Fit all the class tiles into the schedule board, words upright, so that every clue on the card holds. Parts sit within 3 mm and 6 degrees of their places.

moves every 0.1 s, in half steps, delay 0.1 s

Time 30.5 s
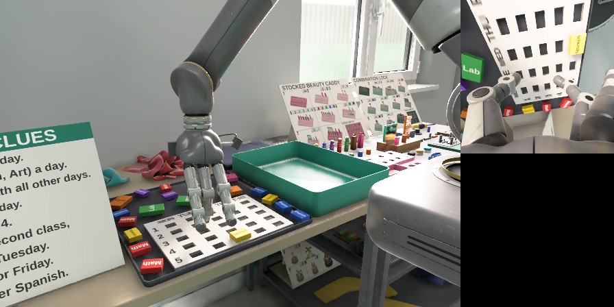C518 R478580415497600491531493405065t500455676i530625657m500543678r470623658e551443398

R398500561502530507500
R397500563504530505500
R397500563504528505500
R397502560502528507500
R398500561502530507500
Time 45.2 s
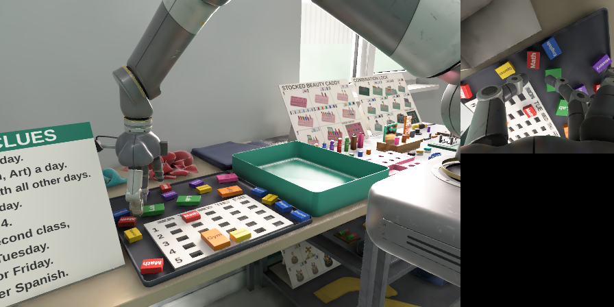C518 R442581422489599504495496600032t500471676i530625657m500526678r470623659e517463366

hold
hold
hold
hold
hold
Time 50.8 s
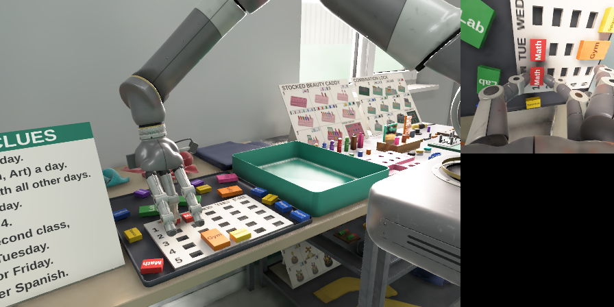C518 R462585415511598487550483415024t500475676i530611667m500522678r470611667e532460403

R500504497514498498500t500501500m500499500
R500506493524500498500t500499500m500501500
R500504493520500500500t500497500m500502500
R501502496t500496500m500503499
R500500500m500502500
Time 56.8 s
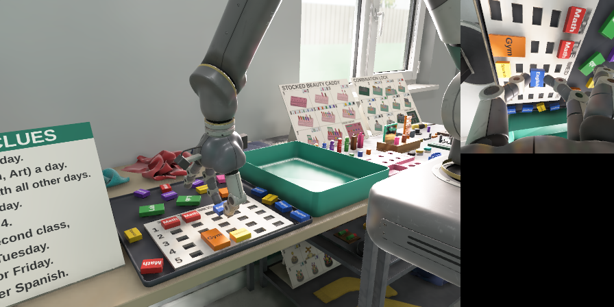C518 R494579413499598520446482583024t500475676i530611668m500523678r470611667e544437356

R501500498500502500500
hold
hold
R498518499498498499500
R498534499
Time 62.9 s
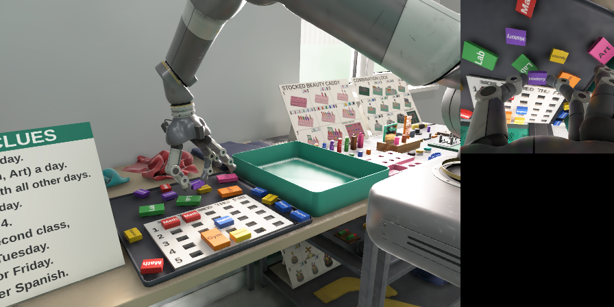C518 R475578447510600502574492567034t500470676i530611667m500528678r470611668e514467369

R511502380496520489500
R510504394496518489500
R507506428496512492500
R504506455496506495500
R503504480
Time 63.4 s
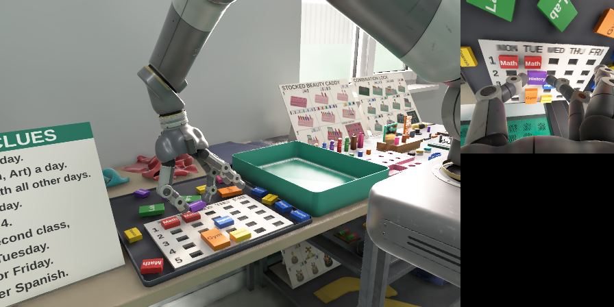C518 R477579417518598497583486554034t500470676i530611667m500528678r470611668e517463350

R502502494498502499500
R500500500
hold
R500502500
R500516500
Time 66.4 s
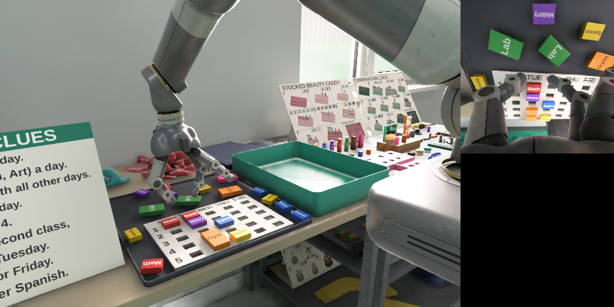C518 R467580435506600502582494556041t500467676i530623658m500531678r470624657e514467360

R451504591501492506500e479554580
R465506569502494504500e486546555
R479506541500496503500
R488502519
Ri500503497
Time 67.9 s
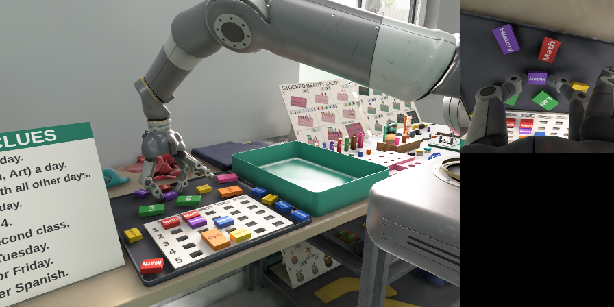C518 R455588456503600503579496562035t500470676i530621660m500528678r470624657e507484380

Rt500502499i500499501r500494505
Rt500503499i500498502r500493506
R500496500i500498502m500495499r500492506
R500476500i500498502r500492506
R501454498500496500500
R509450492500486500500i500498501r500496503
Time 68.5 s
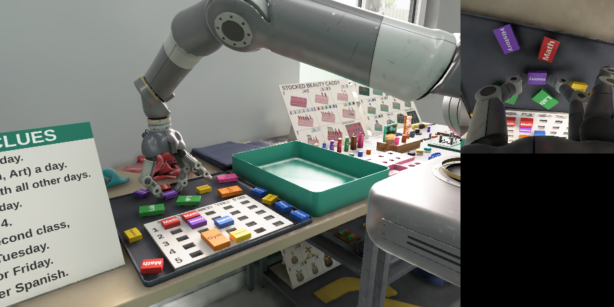C518 R455586456503600503579496562034t500470676i530618663m500527678r470615664e508482380

R516462482498472499500
R525480471498450496500i500498501r500498501
R535492461499430494500i500495503
R543498450501416496500
R548498444502408494500
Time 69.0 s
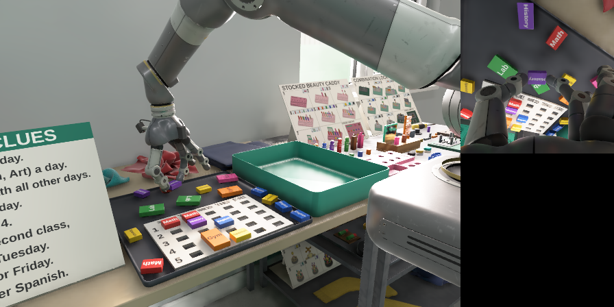C518 R460578450504600504550495586034t500470676i530614665m500527678r470610668e513470375

R551500443503404492500e543436470
R551500443504402495500e549436475
R551500443504402495500
R552498442504404495500
R551500443505404496500
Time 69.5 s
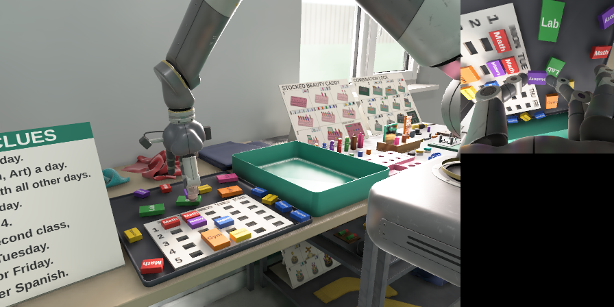C518 R474578435501599510461491592034t500470676i530611667m500527678r470610668e527451369

R551500443504404498500
R552498444506404499500
R551498446506404499500
R552500444504404501500
R550502448503406502500
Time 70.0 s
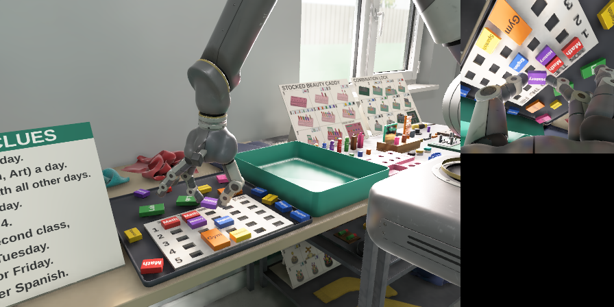C518 R488578419490599513403488522034t500470676i530611667m500527678r470610668e547436370

R544502455502418501500
R536502462500432503500
R523504473499454502500
R515504484499472502500
R508504493
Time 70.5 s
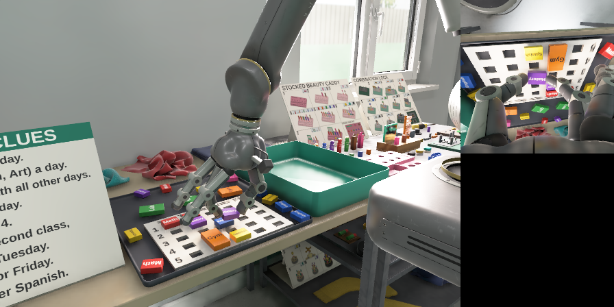C518 R498578407481598506413486453034t500470676i530611667m500527678r470610668e562430376

R503502500498498499500
hold
R499500502
R499502502
R500516500499500502500
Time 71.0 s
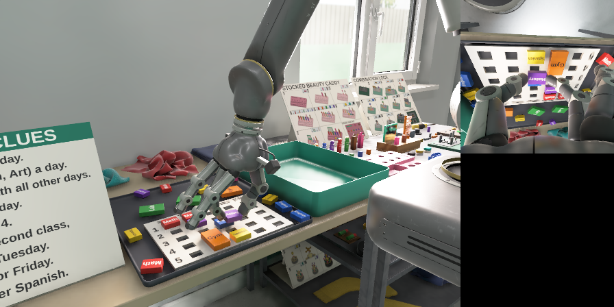C518 R499579406481598504416486448034t500470676i530611667m500527678r470610668e563430377

R500528500
R500528503
R500518500
R503510500
R503504500
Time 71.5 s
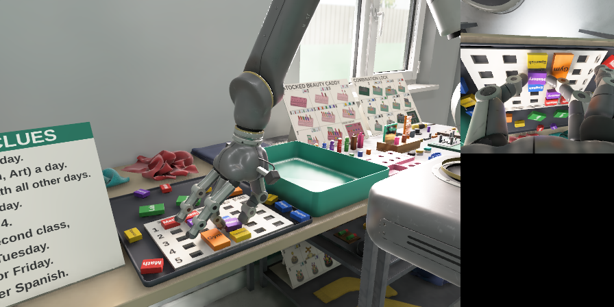C518 R499585406480598503416485448034t500470676i530611667m500527678r470610668e559432381

R503502500499500502500
R504502501496500499500i500499501m500496499
R502502504488498493500t500501500m500499500
R496502505483498489500t500499500i500501500m500501500e487512523
R496500505488500493500t500497500i500500499m500502500
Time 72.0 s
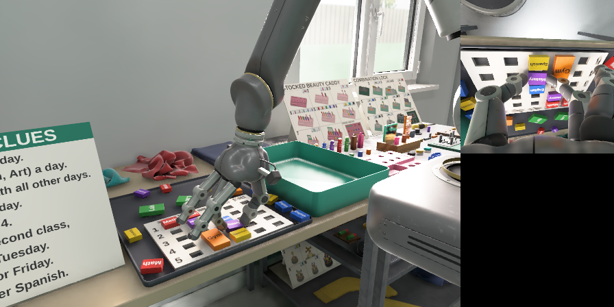C518 R500585406482598499416484448035t500470676i530611667m500528678r470610668e558433384

Rt500496500m500502500
R500500500t500497500
Rt500499500i500507496r500506496
Ri500506496r500507495
Ri500506496
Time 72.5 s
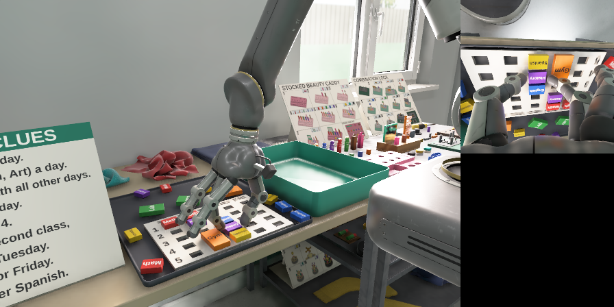C518 R499585407485599494416484449040t500467676i530613666m500530679r470611667e557434386

R500498500
R499488502500498500500
R499478504t500499500i500503498m500502499r500503498
R499476517501494498500i500504497r500505496
R498480536501486498500i500505496r500506496
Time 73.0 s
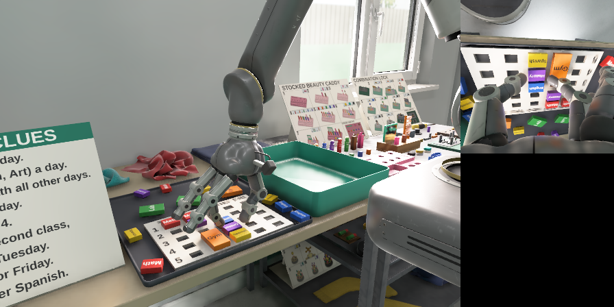C518 R499583407485599494416484448040t500467676i530619662m500531678r470618662e559433385

R496490562500474497500r500504496
R493498585501464496500r500503498
R491500604502458497500
R491500614502454497500i500501499r500501499
R493500618504450495500
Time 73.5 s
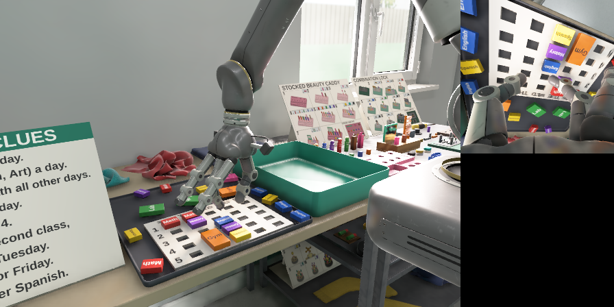C518 R498580426490599492433487427043t500466676i530624658m500532678r470625657e558437394

R492500620505450496500
R490500618505452496500e484544558
R492500617507452498500e483546555
R490502616506452499500e488548556
R491500614506452499500
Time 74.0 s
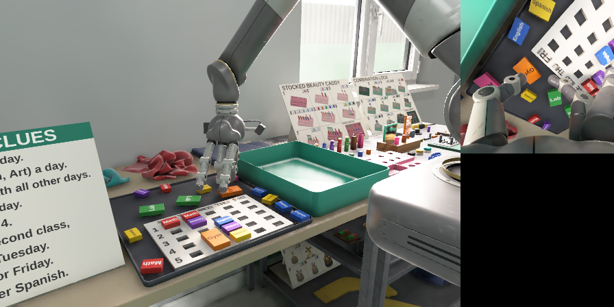C518 R496580459497600492474492404043t500466676i530624657m500532678r470624657e554449412

R494502601506458499500
R495504582506466499500
R496504558504476501500
R497504533504486501500
R499504514
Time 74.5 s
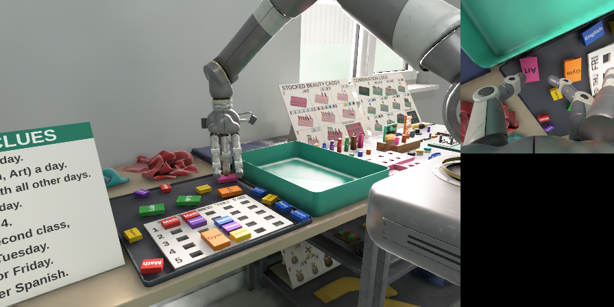C518 R494581484501600495511495401043t500466676i530624657m500532678r470624657e552462425

hold
hold
hold
R500518500
R500536500
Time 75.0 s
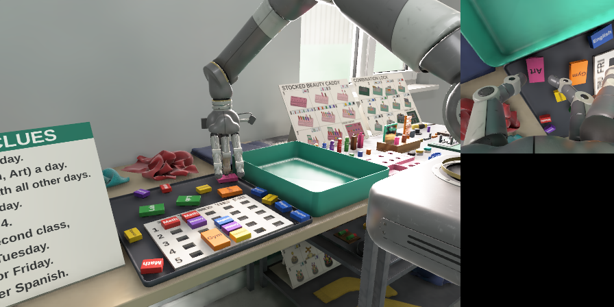C518 R494581486501600496513496401043t500466676i530624657m500532678r470624657e552463425

R500536500500498500500
R498520499t500504500m500497500
R500508500m500490500
Rt500504500
Rt500499500m500496500
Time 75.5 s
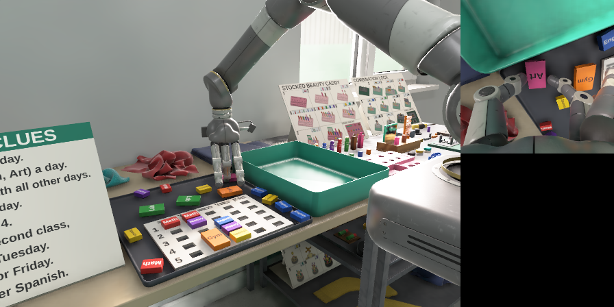C518 R494588486501600496513496401037t500469676i530624657m500529678r470624657e551466427

Rt500502500i500499501m500498499r500499501
Rt500503499i500494505m500497498r500495504
Rt500504499i500493506m500496499r500494505
R500496500i500492506r500494505
R501474498i500492506r500495504
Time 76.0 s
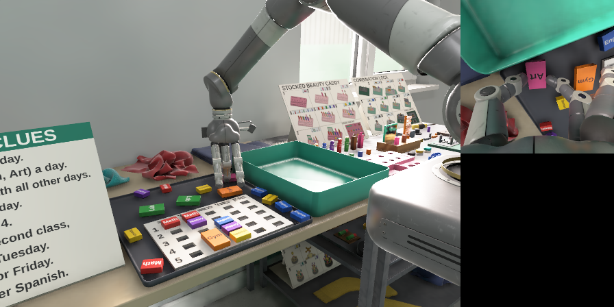C518 R494588486501600496513496401035t500469675i530619662m500528678r470620661e551466427

R499450494500504500500r500494504
R499446479499514502500i500496503r500494504
R495458456496526502500
R490476427495544504500
R488492400495562506500i500499501r500498502
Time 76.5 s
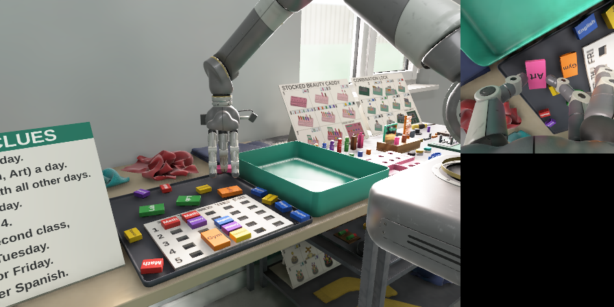C518 R493577479498600495498495400035t500469675i530612667m500527678r470612666e553459422

R488498383496570509500
R489498376496574509500e504442422
R489500376496576509500e501446416
R486500376497574510500
R489500386500570510500
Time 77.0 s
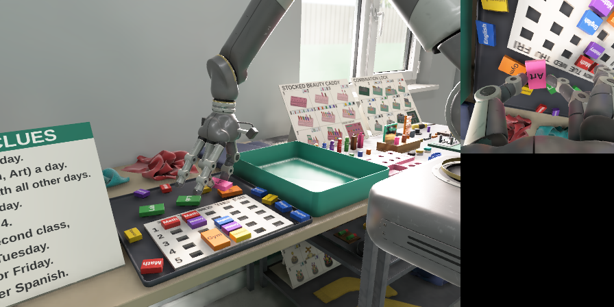C518 R489577446486599497435489425035t500469675i530611668m500527678r470611668e554443403

R492502398500562507500
R493504427499544504500
R495504456500524503500
R499502482500510503500
hold
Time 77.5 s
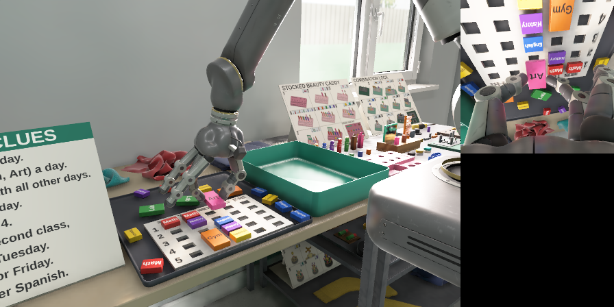C518 R487578426480598505410484458035t500469675i530611668m500527678r470611668e554436386

hold
hold
R500518500497500500500
R500534503498500503500
R502534504
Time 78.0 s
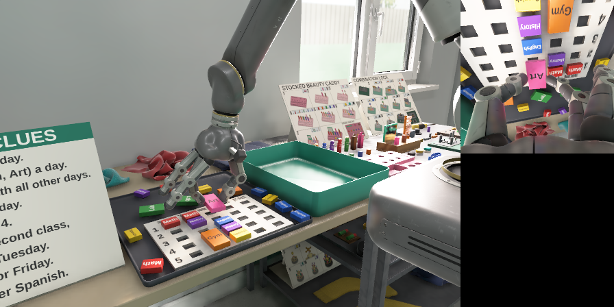C518 R487581425480598504410483459035t500469675i530611668m500527678r470611668e554436386

R502520501499498502500
R501510498
R503504500500500500500
R506502499498500499500
R503500500497500498500t500502500m500497499
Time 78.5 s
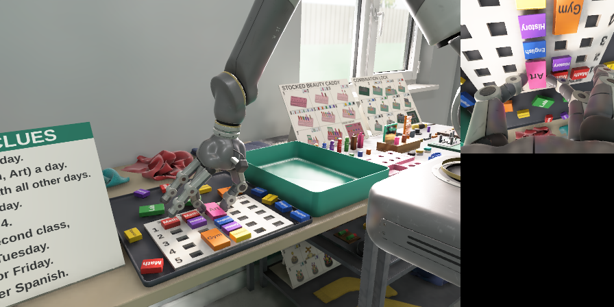C518 R488585426479598503411482458035t500469675i530611668m500527678r470611668e552439390

R499502504489500494500t500501500m500499500
R497504508483498489500t500499500m500501500
R495504506488498493500t500498500m500502500
Rt500497500m500502500
hold
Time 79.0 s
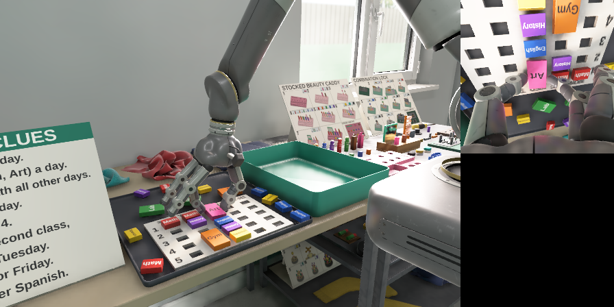C518 R487585427484599494410483459037t500469675i530611668m500529678r470611668e550441394

hold
hold
R500488500t500498500
R498476503t500503501i500514489m500496500r500514489
R486474515501500498500t500502500i500512490m500496499r500513490
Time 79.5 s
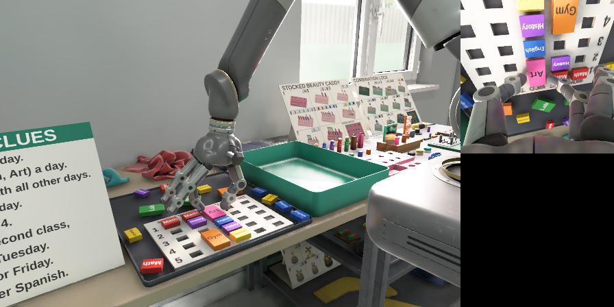C518 R487584426484599494410483459040t500467675i530611668m500530678r470611668e551441394

R473480532501500496500t500503500i500505496m500495499r500505496
R452490554501500496500t500501500i500504496m500498500r500504496
R436498572502500494500t500503499i500500501m500496499r500499501
R426500584502500494500t500502500i500504497m500501500r500504497e438558528
R421500588502502494500t500503499i500501500m500497499r500501500e436566532
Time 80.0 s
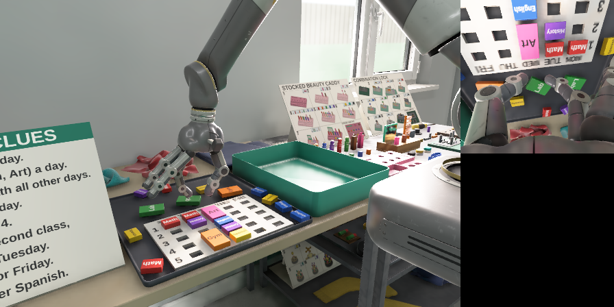C518 R475580440488599495410487459031t500470675i530622659m500525677r470622659e545446397

R422500586503502492500t500501501i500502498m500502501r500502498
R425502586505500494500
R429502580504500495500i500503497r500502498
R437502573504500498500r500503497
R453502555504500498500
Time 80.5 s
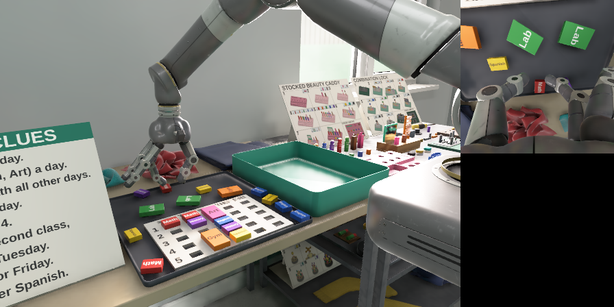C518 R455580463496600497409495460031t500471676i530622660m500526678r470621660e528467407

R469504534r500504496
R484502515
R495500506
hold
hold
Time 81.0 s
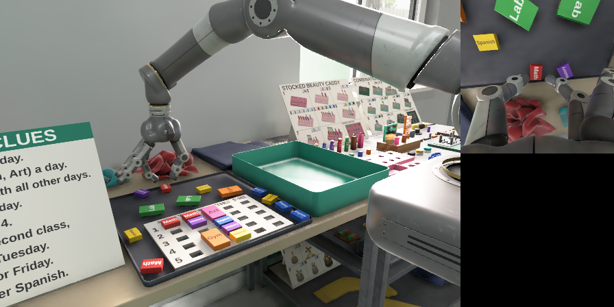C518 R449581469496600498409496459031t500471676i530623659m500526678r470621660e524480411

R500520500
R500538500
R500536500
R500520500t500505500i500502498m500496500r500504497
R500508500t500506500m500495500
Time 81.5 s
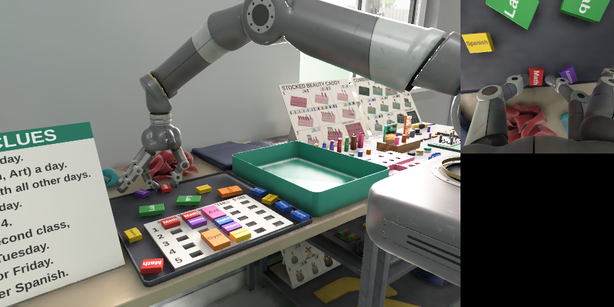C518 R449588469496600498409496459031t500472676i530623659m500526678r470621660e523482412

Rt500506500m500495500
R500502500t500501500m500499500
Rt500503498i500501499m500495498r500498502
Ri500499501r500494505
Rt500505498i500498502m500494498
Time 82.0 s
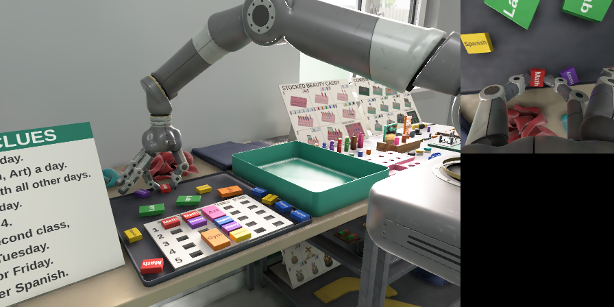C518 R449588470496600498409496459025t500475676i530621660m500523678r470624658e523483412

R500496500i500498502r500495504
R501474498500502500500i500497502r500494504
R504454498500504500500r500494504
R517450488502514501500r500494504
R534462475500528503500
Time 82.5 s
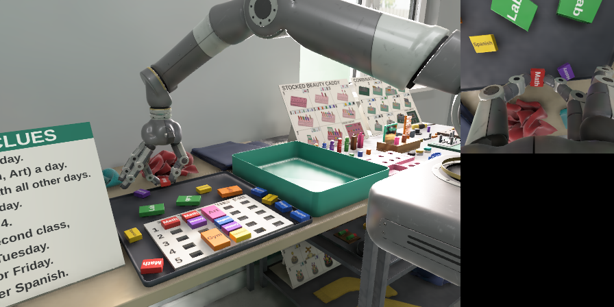C518 R450582469496600499408496462024t500476676i530613666m500523678r470614665e524480411

R551478463502542504500
R563492457504552505500
R569498449504558505500e527422438
R576498442504566505500e527426425
R582500435506572505500
